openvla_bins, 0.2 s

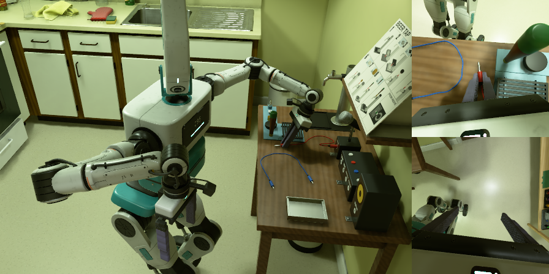R -72 265 1025, -1 82 57, -44 51 -74, 128. L 359 31 1751, -38 79 49, -13 -57 81, 14. Base. Camera 1035, 1 -82 -57

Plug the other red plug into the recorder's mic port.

128 128 128 128 128 128 255 131 119 115 128 115 116 0 128 128 128
